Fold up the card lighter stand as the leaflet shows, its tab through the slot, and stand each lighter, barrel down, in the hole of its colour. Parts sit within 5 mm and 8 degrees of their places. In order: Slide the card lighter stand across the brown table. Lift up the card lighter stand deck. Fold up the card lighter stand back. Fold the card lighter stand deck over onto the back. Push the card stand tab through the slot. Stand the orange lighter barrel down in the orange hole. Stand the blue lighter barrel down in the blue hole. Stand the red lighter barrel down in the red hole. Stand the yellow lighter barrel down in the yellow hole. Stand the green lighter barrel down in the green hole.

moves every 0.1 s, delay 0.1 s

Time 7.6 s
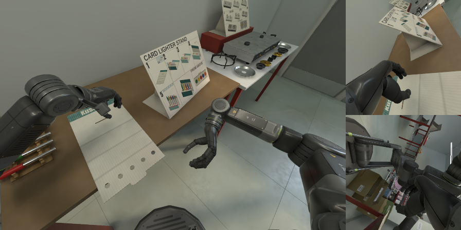C548 R516614300414535464537494407038t515521625i521573625m504573625r488574622l473576609e604587292 L442593337496599515467513406038t515480624i524427625m507427625r490460566l478461560e382582259

R492506486469510492500 L494514486497505500500
R492505486468509492500 L495514488496505499500
R491505487468508492500 L495513489496505500500
R491505488468507492500 L494513490496505499500
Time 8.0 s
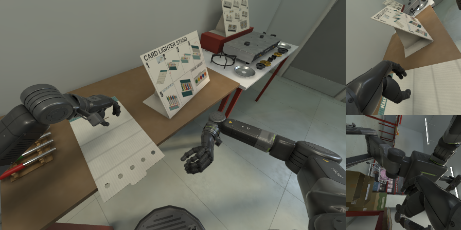C548 R512616294413528460521448417038t515521625i521573625m504573625r488574622l473576609e603592289 L439600332497599510460508409038t515480624i524427625m507427625r490460566l478461560e380583254

R490505488468507493500e497512492 L494513489496505499500
R489505489468506493500 L495513490496504499500
R488504490468506494500 L496511491496504500500
R488504491467505494500 L497510493496503500500
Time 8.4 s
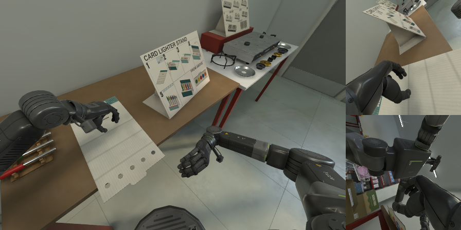C548 R509618291412520457510420441038t515521625i521573625m504573625r488574622l473576609e602597286 L438604328498600506455504411038t515480624i524427625m507427625r490460566l478461560e378584250

R488504492467504495500 L497508496497503499500
R488504493468503495500 L498508497498503499500
R489504494471503496500 L499507498498502499500
R490503495474503497500 L499507498498502500500
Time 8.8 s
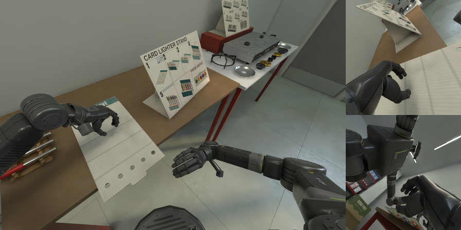C548 R504619288411507456502402480038t515521625i521573625m504573625r488574622l473576609e600603281 L437608327499600502452502412038t515480624i524427625m507427625r490460566l478461560e377585249

R493502496480502498500 L500506498497502499500
R495501497487501499500 L500505498
R498500498494501499500 L500503499
R499499499 L500501499
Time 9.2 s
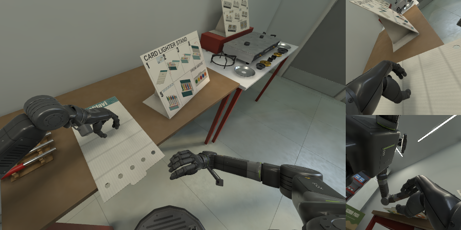C548 R502620287410500457500400500038t515521625i521573625m504573625r488574622l473576609e599606278 L437610327500600499451500413038t515480624i524427625m507427625r490460566l478461560e377585249

R500498499500500500500
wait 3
L500498499
R501499499
hold
L501498499
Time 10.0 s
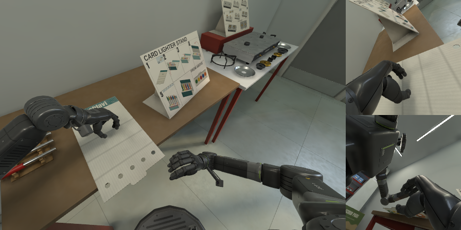C548 R502619287410500457500400500038t515521625i521573625m504573625r488574622l473576609e600606278 L437610327500600499451500413038t515480624i524427625m507427625r490460566l478461560e377585248

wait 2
L500500499
L500506499
L500514499500501500500
L500519499
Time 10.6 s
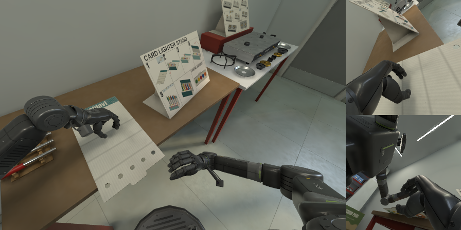C548 R502619287410500457500400500038t515521625i521573625m504573625r488574622l473576609e600606278 L437611327500600500450500413038t515480624i524427625m507427625r490460566l478461560e378586248

L499519499
L500514499500500501500
L500510499
L500510498
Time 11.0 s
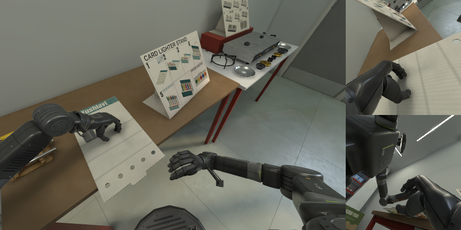C548 R502619287410500457500400500038t515521625i521573625m504573625r488574622l473576609e599606278 L437617327500600500450500413037t515480624i524427625m507428625r490460566l478461560e378588247

L500508498m499499500
L502507495498503500500t500499501
L507507491498506500500
L513506484499510501500t501500501
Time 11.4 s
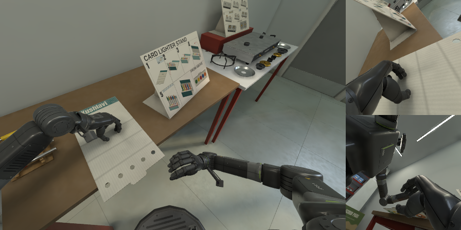C548 R502620287410500457500400500038t515521625i521573625m504573625r488574622l473576609e599606278 L437617327500600500448500414037t514479624i523427625m506427625r490460566l478461560e378588247

L519506478499513501500
L522506475499515500500t505502501
L522506474499515500500
L519506478499512500500t505502501i501500501
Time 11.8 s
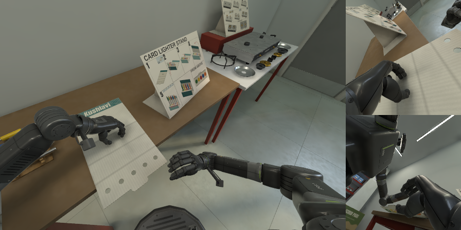C548 R502619287410500457500400500038t515521625i521573625m504573625r488574622l473576609e599606278 L443617320499600500435500424036t512478624i523427625m506427625r490460566l478461560e377588246

L515506482499509500500t506503501
L509506488
L504506493498503500500t505502500
Lt505501500
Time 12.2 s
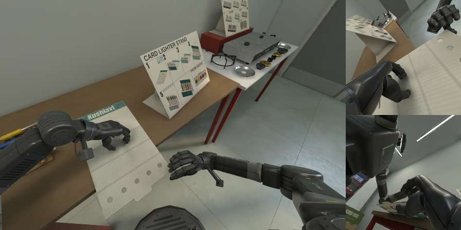C548 R502619287410500457500400500038t515521625i521573625m504573625r488574622l473576609e599606278 L448616315499600501428500431037t514480625i524428626m506427625r490460566l478461560e378588246

L501506497i501498500
hold
R499499501500499500500t500506500i500496500m500496500r500495500l500495500 L501501497t501500500
R495499505500495500500t500507500i500495500m500495500 L501490497i501498500
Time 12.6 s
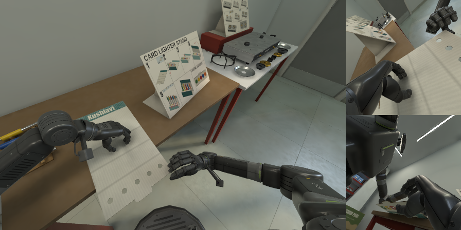C548 R502619287410500456500400500036t515522625i521572625m504573625r488573622l473575609e599606278 L448616315499600499427499431038t518480625i524428625m506427625r490460566l478461560e378588246

R491500511500491500500i500495500m500495500r500495500l500495500 L500474498499499500500t499500500
R486500516500487500500t500506500i500495500m500495500r500495500l500495500 L498456500498496498500t497499500
R486501516500487500500t500505500i500495500m500495500r500495500l500495500 L494451501495492495500i499501500
R487501513500488500500t500505500i500495500m500495500r500495500l500495500 L486458503490485490500
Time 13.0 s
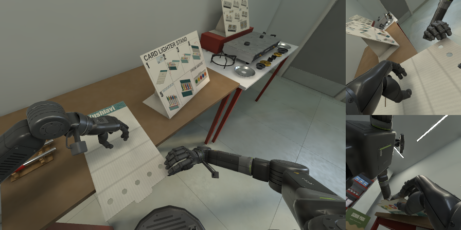C548 R498620292417500444500400500021t515530625i521565625m504566625r488566622l472568609e590608285 L448604314502600496431499428038t516480625i524426625m506427625r490460566l478461560e377584249

R491501509500492500500t500505500i500495500m500495500r500495500l500495500 L477468505485478486500
Rt500505500i500495500m500495500r500495500l500495500 L471476505483475484500
Rt500505500i500495500m500495500r500495500l500495500 L468479505483475484500
Rt500505500i500495500m500495500r500494500l500495500 L467482505482475484500
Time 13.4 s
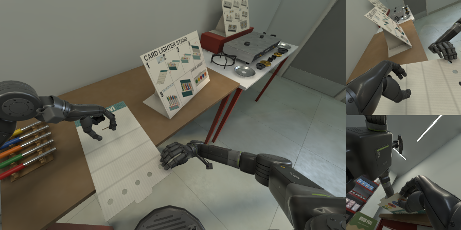C548 R496620294422500438500400500007t515537625i521558626m504559625r488559622l472560609e585608288 L437592316528594479458492410037t515479625i523427625m506427625r490460566l478461560e374579246

Rt500505500i500494500m500495500r500494500l500495500 L466484505482475484500
Rt500506500i500494500m500495500r500494500l500495500 L466487505482475484500
Ri500494500m500495500r500495500l500495500 L465489504482475484500
Rt500506498i500497499m500499500l500495500 L465491503482476484500
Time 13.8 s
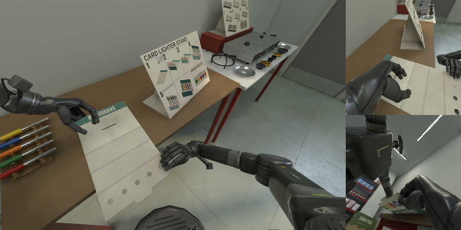C548 R496620294421500438500400500000t515539626i521553626m504554626r487553623l472554609e585608288 L425587317556578472486476404037t515479625i523427625m506427625r490460566l478461560e371577241

R499500497501501500500t502522490i499490495m500496497r500496498 L464492503482476485500
R497501491501504501500t504535481i498484491m501493495r501494497 L464494503482475485500
R494504484503508503500t505539477i498481489m501491495r501493497l501498499 L465497503482475485500
R492508479505512506500t506536479i501479489l502497499 L465500502482475485500
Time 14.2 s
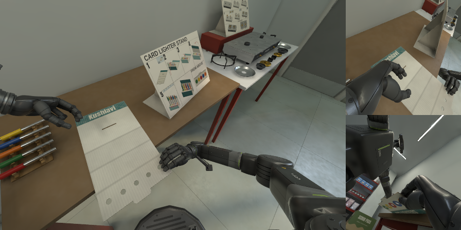C548 R494621292419500442502400498000t515543624i517554625m505554625r487553622l471552609e586609286 L413585319576560477507456410037t515479625i523427625m506427625r490460566l478461560e368575235

R490512478508513508500i502478489m500490495 L466501503482476485500
R490515482510511510500t504536480i499478489l501498500 L467503505481475484500
R492515487510508511500 L470504508481476485500
R495512493509505509500 L471505511482476485500
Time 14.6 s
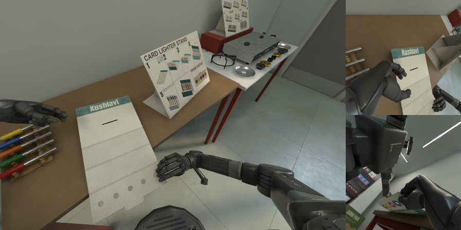C548 R490626286411495454513402485000t516543624i521554625m504553625r487552622l472551609e584614281 L401585322592538492522433429037t515479625i523427625m506427625r490460566l478461560e367574232

R497508496506502506500 L473505515482476485500
R499504499 L477505518482475485500
Rr502493497l500498499 L481505520482476486500e502498510
R501500500500500500500 L484505519482477487500
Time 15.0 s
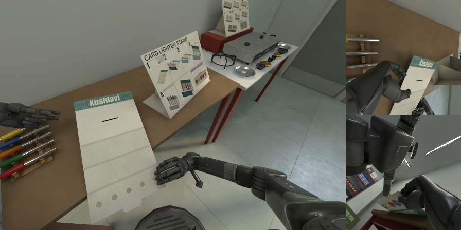C548 R490628285411493456518404479000t516543624i521554625m504553625r487552622l472551609e582616280 L392587329597520516525414456037t515479625i523427625m506427625r490460566l478461560e368574235

L488503517485481489500
L492503513488485492500
L496501509493490495500
L498500505
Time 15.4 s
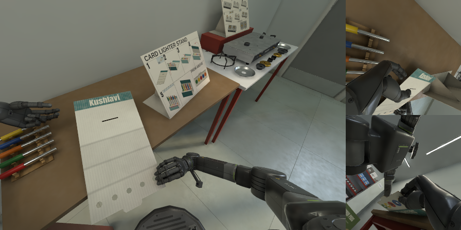C548 R489628285411493456518404479000t516543624i521554625m504553625r488552622l472550609e581616280 L387588336593512534521405476037t515479625i523427625m506427625r490460566l478461560e369574238

L500499501
L501499499500500500500
hold
L501498499
Rt503536479m501492496l500499500
hold
L502498500
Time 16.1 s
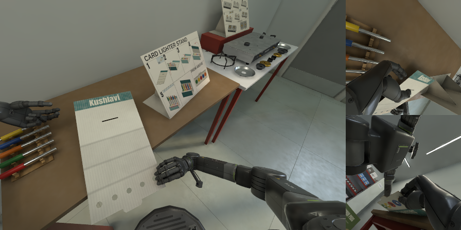C548 R489628285411493456518404479000t516543624i521554625m505553625r488552622l472550609e581616280 L387588336593512534521405477037t515479625i523427625m506427625r490460566l478461560e369574238

hold
hold
hold
L505506500499499500500
L510514500498498499500
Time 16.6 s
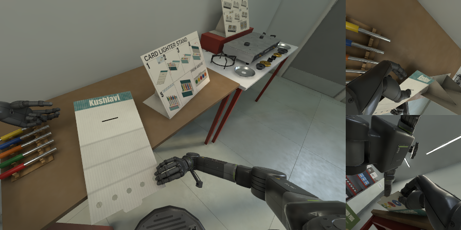C548 R489628285411493456518404479000t516543624i521554625m505553625r488552622l472550609e581616280 L388590336593512535521405478037t515479625i523427625m506427625r490460566l478461560e369574238

L514521500498498498500
L515522501498498497500
Rt502536479r501493496 L514520501498498498500
L512517500498498498500
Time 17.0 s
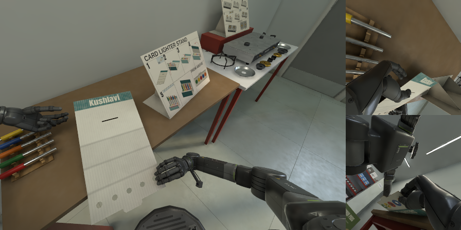C548 R489628285411493456518404479000t516543624i521554625m505553625r488552622l472550609e581616280 L393598337592510537518404481037t515479625i523427625m506427625r490460566l478461560e370578237

L507509500
hold
hold
hold
L508499502t500496500i500503500m501502500
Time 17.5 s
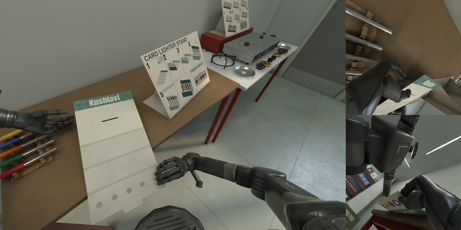C548 R489628285411493456518404479000t516543624i521554625m505553625r488552622l472550609e581616280 L394600337592510538518403481037t515479625i523427625m506427625r490460566l478461560e370579236

L515500505t500494500i500505500m501504500
L521500507i500505500m500504500
Rt502535480m500493497 L522500508t500495500i500505500m500504500
L520500507t500495500i500505500m500504500
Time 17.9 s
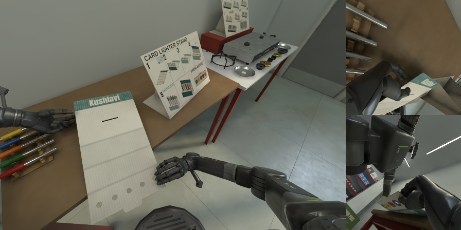C548 R489628285411493456518404479000t516543624i521554625m505553625r488552622l472550609e581616280 L400600339592510538518403481026t516473625i523433625m506431625r490460566l478461560e371581238

L517501506t499495500i500505500m500504500
L510500503t499495500i500505500m500504500
Lt500495500i500505500m500504500
Lt500495500i500505500m500504500
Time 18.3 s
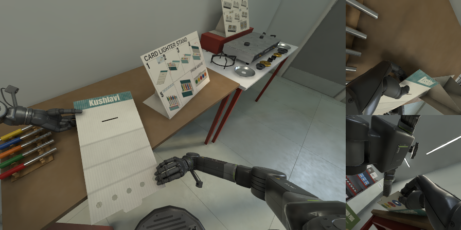C548 R489628285411493456518404479000t516543624i521554625m504553625r488552622l472550609e581616280 L404601341592510538518403481013t515466625i523440626m506437625r490460566l478461560e372582239

L501498499t500495500i500505500m500505500
Lt500495500i500505500m500505500
Lt500495500i500506500m500505500
Rt501535480l501498499 Lt500494500i500506500m500505500
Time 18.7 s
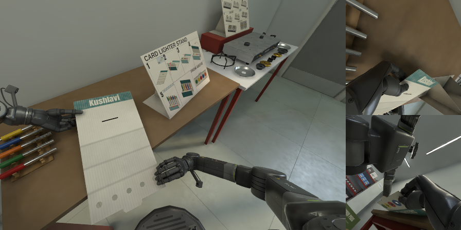C548 R489628285411493456518404479000t516543624i521554625m504553625r488552622l472550609e581616280 L405601341592510538518403481002t515461625i524445626m506442625r490460566l478461560e372582239

Lm500505500
Lt500499499i500501499m500505500
R501499499 L501499500501500501500t500491497i499507498m500502499
R501498499499500499500 L502499500503500502500t502476490i497513495m499508495r500500498l501499498
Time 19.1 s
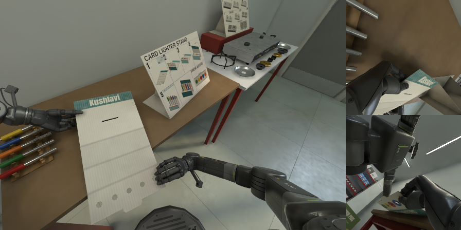C548 R489628285411493456518404479000t516543624i521554625m504553625r488552622l472550609e581616280 L404601341592510538518403481000t515461625i524447626m507447626r490460566l478461560e372582239

L501498499506500503500t505463481i494519491m498514491r500500497
R502497499498500498500 L501497498511501505500t505460477i493521489m498515490r500500497l501500497
R502495498497500497500 L501498498516502506500m497515491r500500497l500500497
R503494498496500496500 L501498498519502507500i492521490m496514492r500500497e496502482
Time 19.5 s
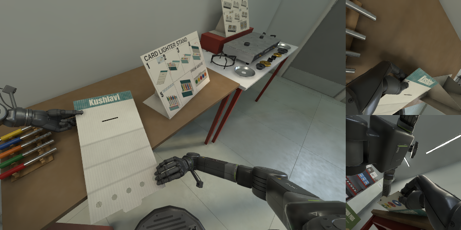C548 R490627285410494456516403481000t516543624i521554625m504553625r488552622l472550609e583615280 L405601341592510538523408469000t516459625i525447626m508448624r490460562l479461556e372583236

R502494498496500496500 L502498498520502508500i492523489r500500497l500500498
R502494499496501497500 L502497497520501508500r500500497l501499498
R502493498496501497500 L502498497521501508500
R502493499496500496500 L502498496520501508500i492525488m498512493r500499497l500499498
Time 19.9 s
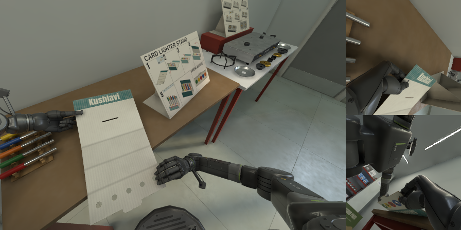C548 R490625284410496457511402485000t516543624i521554625m504553625r488551622l472550609e586614279 L405600340592509539531422446000t517459625i525446627m506450623r491460559l479460554e371584229

R502493499496500496500 L502498495520501508500
R501491499495500495500 L503498493520501507500i492526487m498509494l500500498
R501490499494501495500 L503498491521501507500i492527487r499499499l500499498
R500491500495500495500 L506493488521501508500
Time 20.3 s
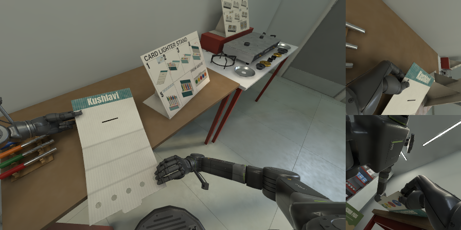C548 R490622284410499456505400491000t516543624i521554625m504553625r488551621l472550609e590612279 L405599338591508540537441428000t519458625i525444627m505452622r490459557l479459551e371587222

R500494501497500497500 L508487485520501508500t500461478i492529486m500506497r499498499
L510483482519501509500
L511483482519501509500
L512484481520501510500t499462478
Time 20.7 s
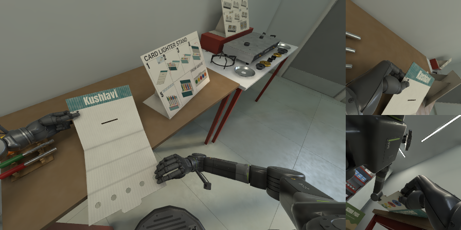C548 R490621284410501456502400494000t516543624i521554625m504553625r488551621l472550609e592611279 L407594333590508542542466416000t519458625i525444627m505452623r490457556l478458551e372589213

L512485480520501509500
L513486479520501509500
L513488479519501509500t498462478
L513490479519501509500
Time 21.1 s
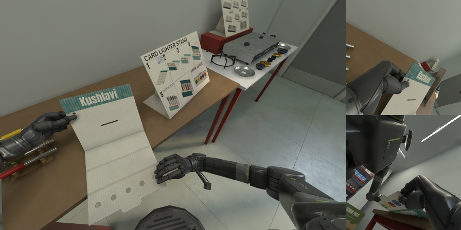C548 R490621284410501456502400494000t516543624i521554625m504553625r488551621l472550609e592611279 L411588325589508544545494411000t519458625i525444627m505452623r490457556l478458551e377596205

L512492480518501509500
L510494483515501507500
L508496488511501505500t497462478
L505498494
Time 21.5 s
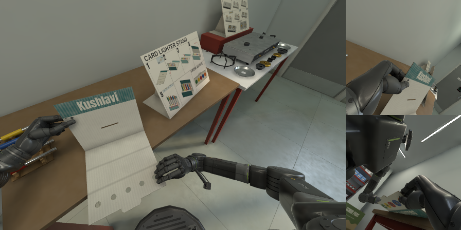C548 R490621284410501456502400494000t516543624i521554625m504553625r488551621l472550609e591611279 L415586319589508546544516412000t518458625i525444627m505452623r490457556l478458551e386606200

hold
hold
L501500500t496462478i491529485m501506497
Rt501534481l499499499
R500498500498500499500 L501501500
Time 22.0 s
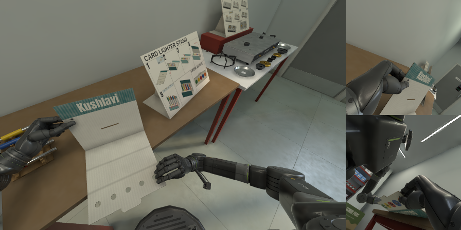C548 R490621284410501456502400494000t516543624i521554625m504553625r488551621l472550609e591611279 L415586318589508545543517412000t518458625i525445627m506451623r490457556l478458551e387607200

R500495500495500498500 Lm499504498
R500490500491500495500 L501503500
R500485501486500493500e514492499 L501504499
R500481502482500491500e517489499 L502506499
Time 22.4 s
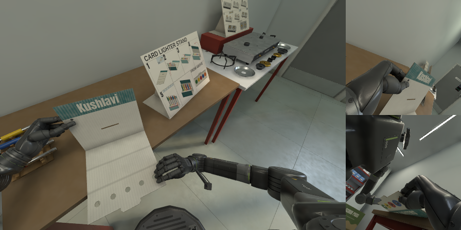C548 R490618284410501456498400501000t516543624i521554625m504553625r488551621l472550608e594610279 L415586318589508545544517412000t518458625i526444627m506451623r490457556l478458551e388608199

R499481503481500491500 L502507499t494462478
R499481504480500491500 L501508499
R498482505480500491500t500534481r501494497l501498500 L501507499500501501500
R498482506480500490500 L501507500t493464478i490531484
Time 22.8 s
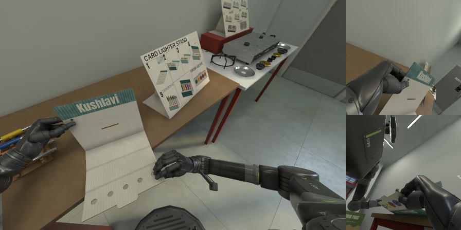C548 R489611285410501456485405528000t516543624i521554625m504553625r488551621l471550609e600606278 L415586317589507545544518412000t519457624i526443627m506450624r490457556l478458551e388609199

R497482507480501490500 Lt502463478i491527488m499513491
R497483508480501490500
R496483509479501491500
R496484510480500491500
